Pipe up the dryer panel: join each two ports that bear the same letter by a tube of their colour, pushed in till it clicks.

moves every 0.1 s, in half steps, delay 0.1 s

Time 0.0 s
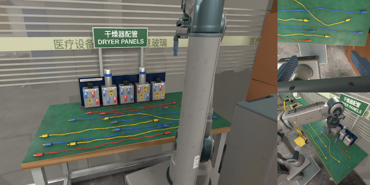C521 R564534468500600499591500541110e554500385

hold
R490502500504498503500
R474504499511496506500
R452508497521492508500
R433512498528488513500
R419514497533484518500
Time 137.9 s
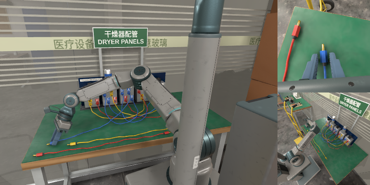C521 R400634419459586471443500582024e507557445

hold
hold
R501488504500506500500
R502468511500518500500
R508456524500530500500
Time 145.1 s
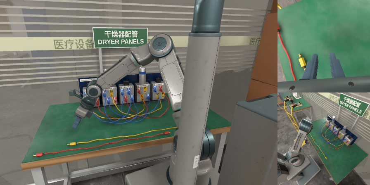C521 R425620428450586498495499600024e529522428

R506518434498466500500
R504514454498478500500
R503506474500488500500
R499502492
hold
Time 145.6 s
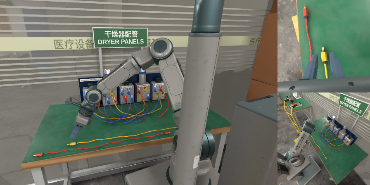C521 R426622417451586488477500597024e529525432

hold
R500518500498496500500
R498536500498492500500
R498544502500494500500
R500540500500496498500
R500532498
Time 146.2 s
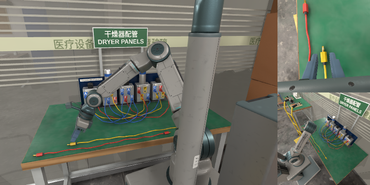C521 R426630417452587486473500596024e525530435

R500524502500498500500
R500512500
hold
hold
hold
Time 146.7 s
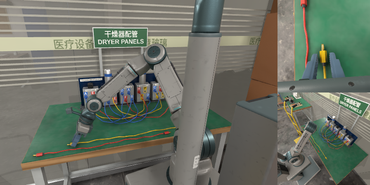C521 R425634417453587485471501596024e524531436

R502500500500500500476
hold
hold
hold
R503486505500506500500
R512462514500516500500
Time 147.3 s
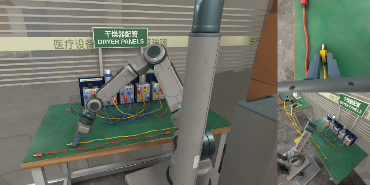C521 R426634417453587485471501596014e524531436

R532448534500526500500
R558454562500534500500
R578464584500538500500
R588472594500540500500
R590474598500540500500e572470473
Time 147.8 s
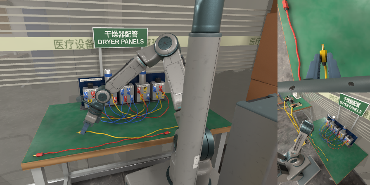C521 R440623432450587500500500600014e541518425

R592476598500540500500e568476474
R592476598500540500500e560478471
R592476596500540498500e552482471
R592474598500540498500
R592474598500540500500
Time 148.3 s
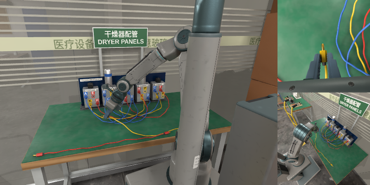C521 R464616459454587518538501593014e557512418

R592478596500540500500
R594482599500540500500
R594486599500540498500
R594490599502540498500
R592494598502540500500
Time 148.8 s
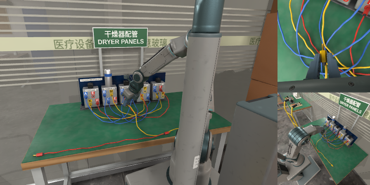C521 R487611484463587532567501575014e563511415

R594496599500540500500
R594498599500540500500e508514524
R590496598500540498500e505518529
R575500597500536498500
R554506593502528500500
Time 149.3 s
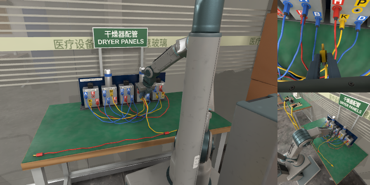C521 R515610513479587545591501541014e565516423

R529510585502520500500
R509512573500512498500
R499510551500506498500
R498506522502504500500
hold
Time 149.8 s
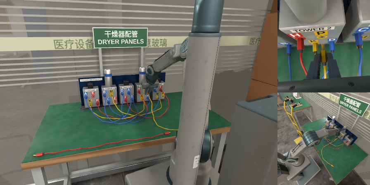C521 R520613532486587547596500528014e562523433

hold
hold
hold
R495498503
R492496509
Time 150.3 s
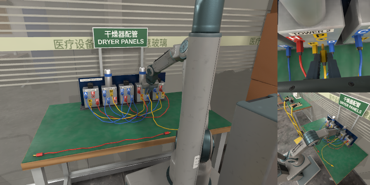C521 R519612532486587548596500528014e562523433

R494496513
R495498515
R495500517
R494500521
R492500523
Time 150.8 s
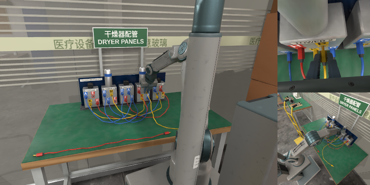C521 R518612537486587548596500528014e561526436

R492500521
R492500521
R495500517
hold
hold
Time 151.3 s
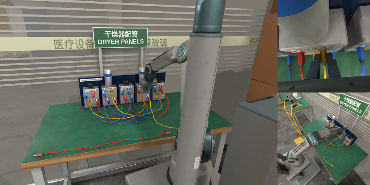C521 R518612538487588546596500528014e561528438

R497500508
R500500498
R501500496
hold
hold
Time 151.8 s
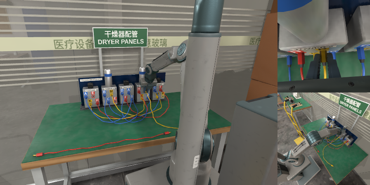C521 R518612538486587548596500528014e561527437

R498500498500500500510
R498500498500500500506
hold
hold
hold
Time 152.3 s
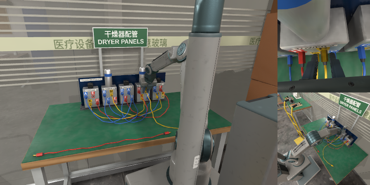C521 R517612538486587548596500528024e560527437

hold
hold
hold
hold
R508480481500506500500
R520462459500514500500
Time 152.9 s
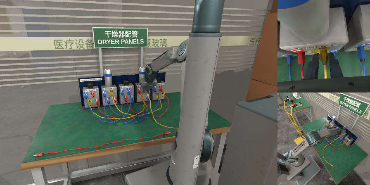C521 R518611536487587548597500526020e560525435

R544456437500526500500e496444432
R569470423500538500504e493440419
R589492417500546500500
R599510415498550500500
R601522417498550500500
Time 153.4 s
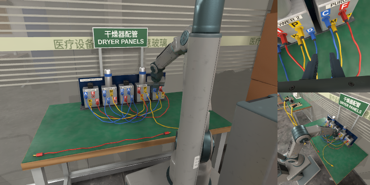C521 R538606516505587550600500490024e557510414

R603528417498550500500
R603530417498552500500
R603530417500552500500
R601530417500550498500
R601530417498550500500
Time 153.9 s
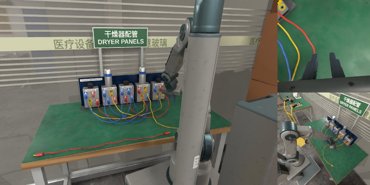C521 R563613496525587543586501450024e554505404

R601530417498552500500
R601530417498550500500e512496490
R591526425500546500500e515498495
R581522436500540500500
R560516450498530498500
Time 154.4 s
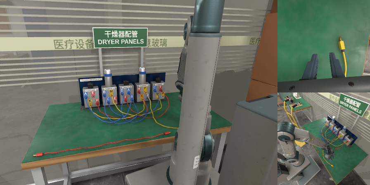C521 R589620474541587528555501417024e556504400

R541512465498522498500
R519506483
R505502495
R500500500500500500500
hold
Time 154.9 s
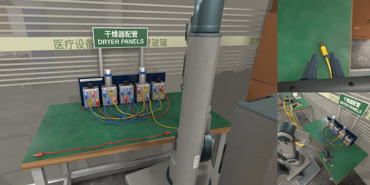C521 R597622468545587522544500410024e557504400

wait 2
R504508501500492500500
R509516504500482500500
R513524506500476500500
R515528507500472500500
R513530506500474500500
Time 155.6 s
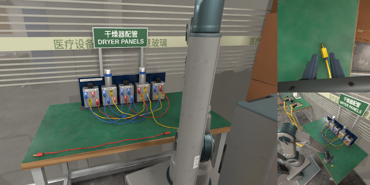C521 R599626469541587528556500417024e558505403

R509532504500480500500
R504530501500488500500
R500524500
R500512500
R500504500
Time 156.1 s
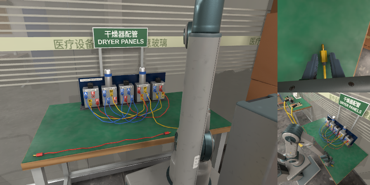C521 R600634469537587533566500425024e558508409

hold
hold
R500500500500500500476
hold
hold
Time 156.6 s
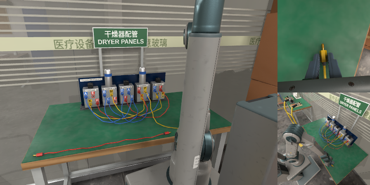C521 R600634469538587533566500425014e558508409

hold
R497484506500494502500
R491458515502486502500e506482458
R477440534504476503500e520480445
R463440556504466503500e529486454
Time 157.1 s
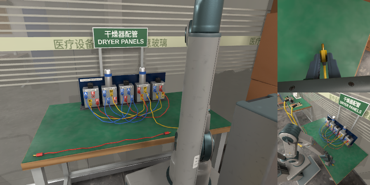C521 R599628472534587536571501430014e558506405

R451446576503460505500
R443448587503456507500
R437448596503452507500
R430452605505450507500
R424460612504448509500
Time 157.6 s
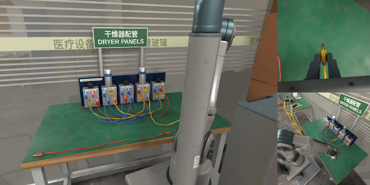C521 R584613494513587548593507463014e569505399

R422474616502446509500
R421490618502446509500
R424516612501446508500
R430540601501448506500
R447560586501460506500e548602594
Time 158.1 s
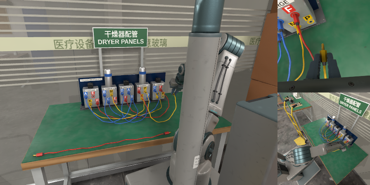C521 R562612527479586547598515516014e593525422

R461570570501476504500e523590582
R471564558500488500500e502572567
R479552549500494498500
R486532530
hold
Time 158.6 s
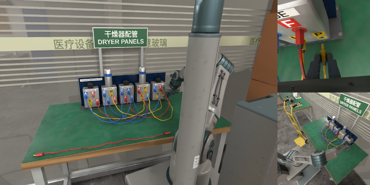C521 R555626542472585544595517528014e595543438

R498502500
hold
hold
hold
R499498504
R496496511
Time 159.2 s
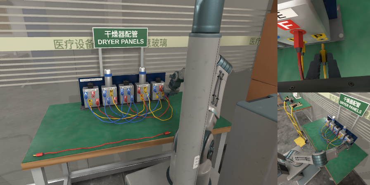C521 R555626542472585544595517528014e594544439

R495496515502500500500
R495498515
R495500517
R494500519
R494500523
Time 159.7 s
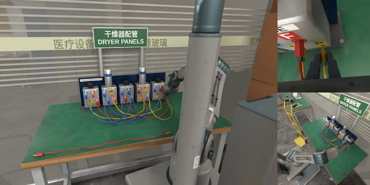C521 R554626546472585544595517528014e593546442

R493500525
R493500525
R493500525
R494500521
R494500519
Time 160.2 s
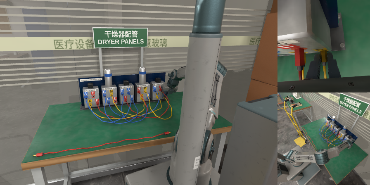C521 R553626548472586542595517528014e591548444

R498500512
R500500502
R500500500
hold
hold
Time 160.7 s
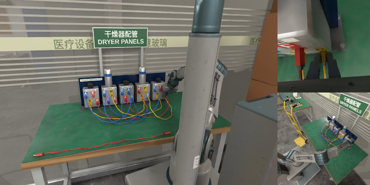C521 R553626548472585544595517528014e591547443

R498500502500502502510
R498500502500500502504
hold
hold
hold
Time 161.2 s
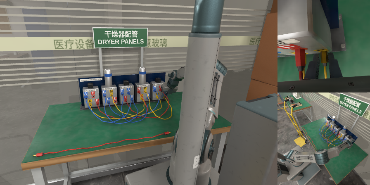C521 R553626549471585544594517528018e592547443

hold
R509486473500502500500
R516470448500504500503
R517440430502514498500
R512428423501528496503
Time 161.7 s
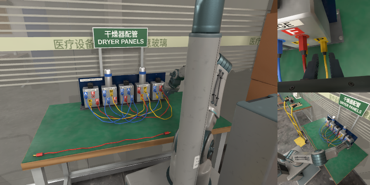C521 R555621541473585545595517525021e593542438

R502438413499542494500
R493464405499550494500
R484490397499554496500e382410425
R484506389497554495500e379432431
R482514387497554495500e384450434
